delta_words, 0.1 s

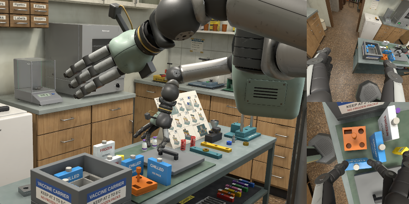R 27 506 1525, -24 95 -18, -68 -4 73, 46, tips 0 -33 145, 23 102 129, 0 31 147, -23 102 129. L -97 111 786, -59 52 62, 65 -14 74, 126, tips 0 76 145, 23 -74 147, 0 -74 147, -23 -74 147. Base. Camera 678, 1 20 98, 100 -5 0

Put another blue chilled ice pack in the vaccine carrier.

R right 21 down 10 away 11 tipaway 4 ccw 6 tipright 4 close 1t500500500i500499501m500501499r500499501 L right 0 B500500500
